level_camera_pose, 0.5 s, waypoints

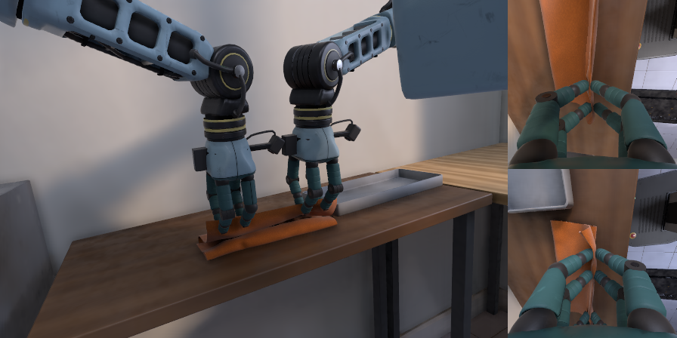R 85 157 479, -5 99 13, 37 14 -92, 0, tips 18 -4 132, 19 11 132, -19 9 132, -19 -7 132. L -50 158 428, -5 99 13, 37 14 -92, 0, tips 18 4 129, 19 -12 130, -19 -7 129, -19 9 129. Base. Camera 216, -2 18 98, 99 11 0
R521539370495599513537514408000t500500500i500500500m500500500r500500500 L487540357495599513537514408000t500500500i500500500m500500500r500500500 B500500500

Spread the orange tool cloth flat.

R524548363495599513537514408000t500516491i500477488m500478488r500523486 L490548350t500491496i500517492m500513494r500487494
